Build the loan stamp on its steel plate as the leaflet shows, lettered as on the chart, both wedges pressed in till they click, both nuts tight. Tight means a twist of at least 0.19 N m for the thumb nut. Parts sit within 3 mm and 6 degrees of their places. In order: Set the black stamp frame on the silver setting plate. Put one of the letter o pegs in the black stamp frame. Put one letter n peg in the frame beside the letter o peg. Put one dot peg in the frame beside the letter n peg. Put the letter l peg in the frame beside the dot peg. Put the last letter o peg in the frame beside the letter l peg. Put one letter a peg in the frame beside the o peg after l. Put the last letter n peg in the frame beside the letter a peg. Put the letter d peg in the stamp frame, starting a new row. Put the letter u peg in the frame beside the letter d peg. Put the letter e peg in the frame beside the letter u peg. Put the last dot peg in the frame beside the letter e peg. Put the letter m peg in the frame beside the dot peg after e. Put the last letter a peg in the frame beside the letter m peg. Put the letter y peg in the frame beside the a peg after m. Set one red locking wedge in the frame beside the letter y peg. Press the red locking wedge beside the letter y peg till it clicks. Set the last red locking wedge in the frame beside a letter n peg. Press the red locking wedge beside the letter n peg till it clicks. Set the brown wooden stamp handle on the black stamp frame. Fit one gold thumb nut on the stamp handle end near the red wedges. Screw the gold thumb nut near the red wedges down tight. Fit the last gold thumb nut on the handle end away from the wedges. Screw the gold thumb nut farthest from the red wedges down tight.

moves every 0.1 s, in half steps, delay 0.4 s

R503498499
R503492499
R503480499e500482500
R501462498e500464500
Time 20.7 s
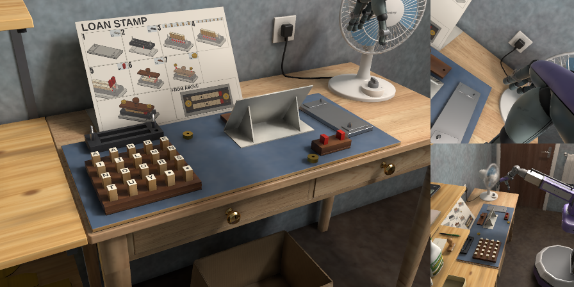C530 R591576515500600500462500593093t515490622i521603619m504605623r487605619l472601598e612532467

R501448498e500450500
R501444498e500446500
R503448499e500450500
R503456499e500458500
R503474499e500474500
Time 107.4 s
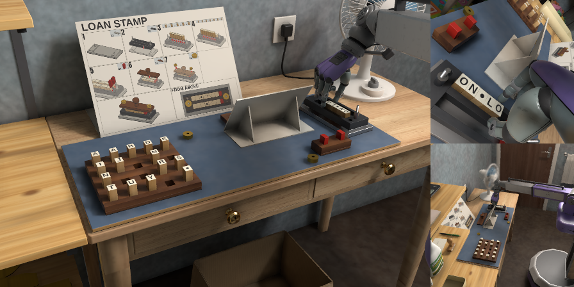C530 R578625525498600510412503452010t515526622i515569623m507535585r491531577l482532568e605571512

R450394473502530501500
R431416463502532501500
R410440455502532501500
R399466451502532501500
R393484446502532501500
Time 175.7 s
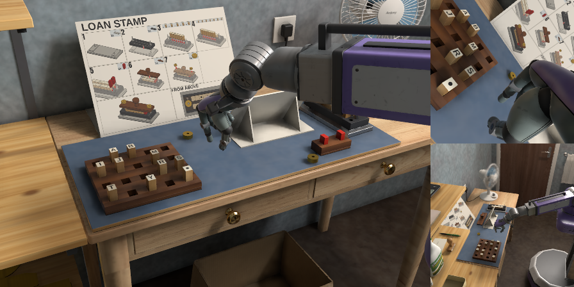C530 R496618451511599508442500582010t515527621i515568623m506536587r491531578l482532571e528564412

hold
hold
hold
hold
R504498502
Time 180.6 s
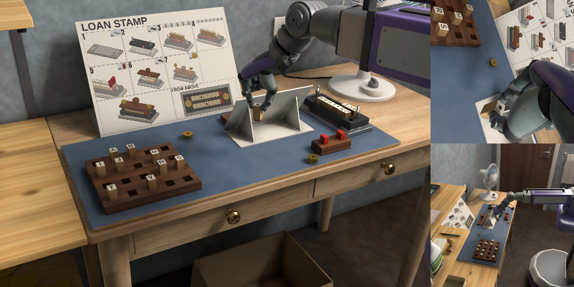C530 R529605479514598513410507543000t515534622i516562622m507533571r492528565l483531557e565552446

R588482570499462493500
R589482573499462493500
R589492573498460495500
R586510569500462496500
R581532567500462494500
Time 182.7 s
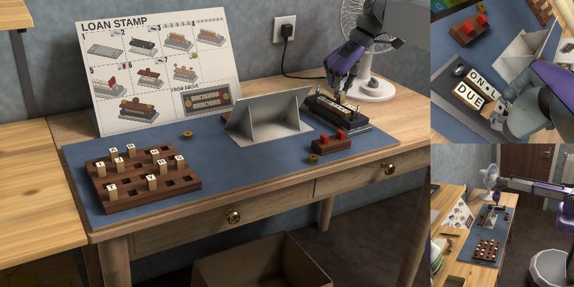C530 R585620527508597521414517452000t515534622i516562622m507533571r492528565l483531557e606563507

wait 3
R502502496
R503506497499500502500
R503508497499502502500
R501506498
R497504497
R495500496498500499500
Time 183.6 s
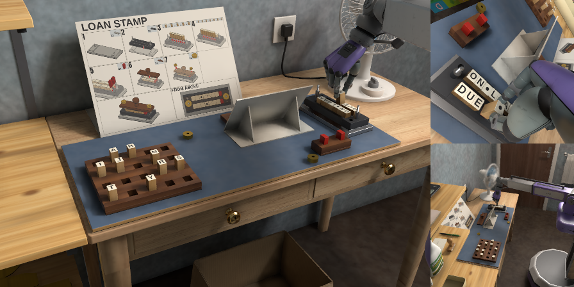C530 R585620526508597521414517452000t515534622i516562622m507533571r492528565l483531557e606563507

R497500497493500501500
R504502502488500508500
R509504504483500515500
R511506505485502516500
R512508503489502517500
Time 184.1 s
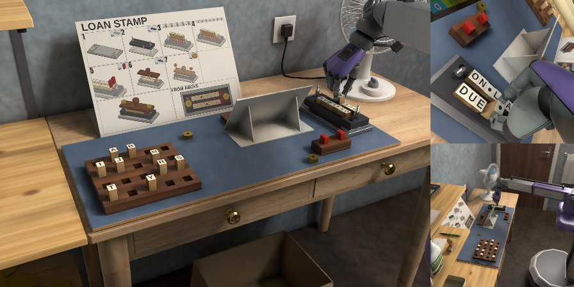C530 R585622526508598520413516453000t515534622i516562622m507533571r492528565l483531557e606565508

R511510500491500516500
R509510499493500512500
R507508499495500507500
R504508500
R503508499
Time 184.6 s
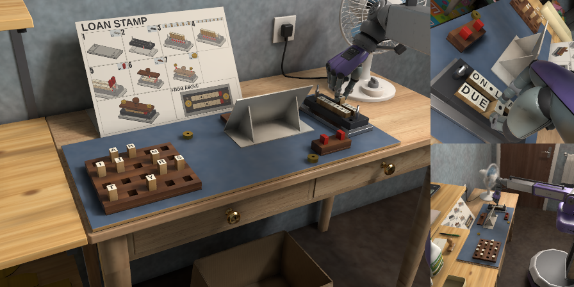C530 R586623526498600509412502452000t515534622i516562622m507533571r492528565l483531557e611569513

R501506498t502513496m500500499
hold
hold
hold
R504498500t501508497i501491498r500500499
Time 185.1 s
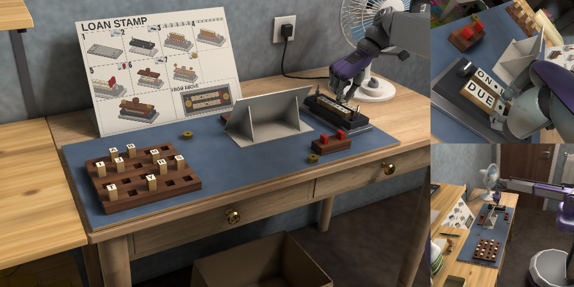C530 R587626526492599506412495452000t515535621i516562622m507533571r492528565l483531557e615573515

R506498500t500501500i500499500r500500499l501500500
R506498502t500499500i500501500r499500500l500500499
R506494502r499500500l500500501
R504486502t500498500i500499500r500500499l500500501
R500476496500502500500t500498500i500499500r501500500
R481458473500510500500t500498500
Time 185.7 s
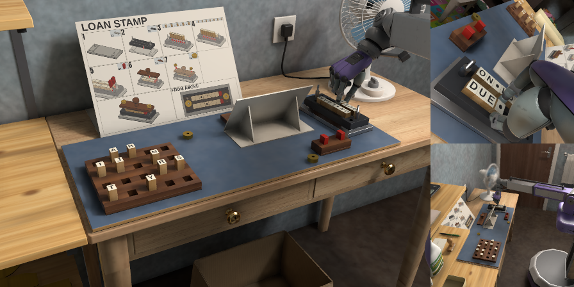C530 R588626526492600506412496452000t515535622i515565622m507533570r492528565l483531556e615573515

R458446449501522498500t500498500i500499499
R438448430503532499500t500496500i500502500m500500503r499501504l500500502
R428460421503536499500t500495500i500504500m500502511r499501506l500500509
R423470419500536500500m500501507l500500506
R419476418500538500500m500502510l500501509
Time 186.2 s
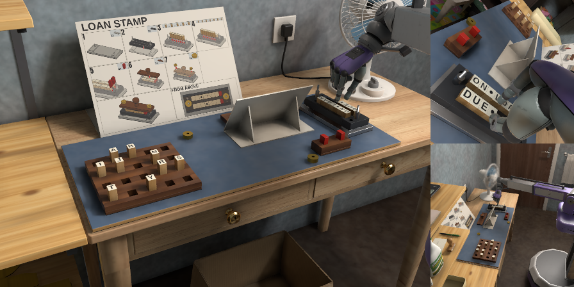C530 R586621524492600506410496456002t515532622i516565623m507533570r493528565l483531557e615570513

R416486421500538500500i499500500m500502507r500501503
R415492422502536501500m499502507r500501503l500501506
R410500425502536501500r500501503l500501504
R408504428502538501500m500501502r499501503
R406506434501538498500l500501502
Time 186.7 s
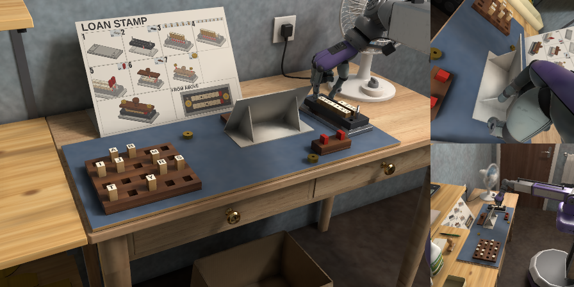C530 R567612505497600509401498486009t515527622i516569623m507534581r492530572l482531565e601561486

R403506435501538498500
R402506439502536501500
R400506442502536501500
R399504446502536501500
R395506449502538501500
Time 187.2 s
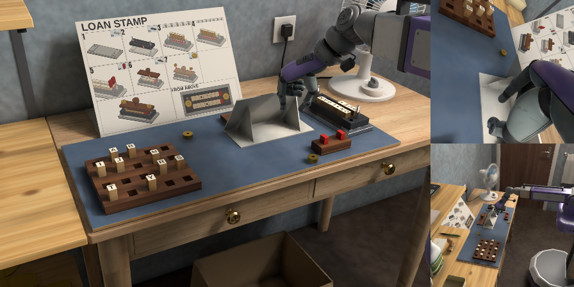C530 R544613487501600510402500519010t515527622i515569623m507536586r491531578l482532570e583560460

R394506453502538501500
R394506457501538498500
R393506461501536498500
R391506465502538501500
R391506466502538501500
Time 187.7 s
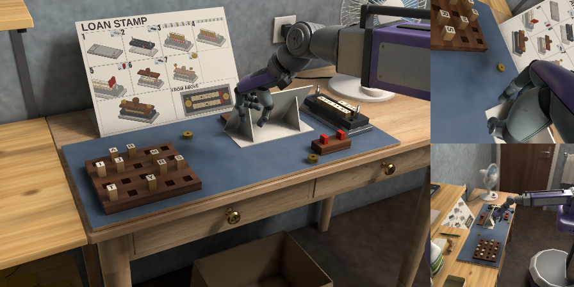C530 R518615473505599510413500549010t515527622i515569623m507536586r491531578l482532570e560561440

R391504471502538501500
R388504474500538500500
R391508477500536500500
R405520483500532500500
R429528489502526501500
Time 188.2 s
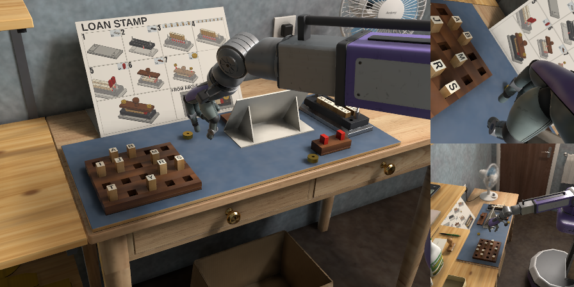C530 R488617464510599508436500576010t515527622i515569623m507536586r491531578l482532570e524563426

R462522493502516501500
R488508497
hold
hold
hold
